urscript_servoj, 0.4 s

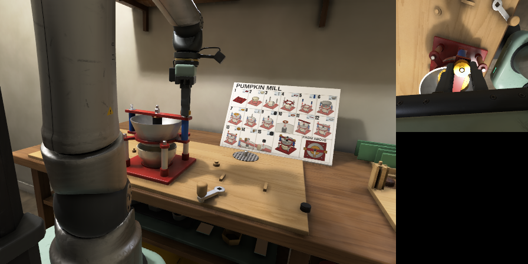R joints -30 -13 -26 116 -6 75 76, 361 -4 1010, 0 0 -100, -94 -35 0, 27. Torso joints 358. Base. Camera -199 -274 1117, 89 37 -26, 39 -92 5
servoj([-0.5268, -0.2235, -0.4482, 2.0256, -0.1026, 1.3176, 1.3269])
rq_move(192)
set_torso([0.358])
set_base([0.000, 0.000, 0.0000])

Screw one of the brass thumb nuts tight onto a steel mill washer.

servoj([-0.5253, -0.2240, -0.4467, 2.0224, -0.1025, 1.3205, 1.3337])
rq_move(146)
set_base([0.000, 0.000, -0.0001])
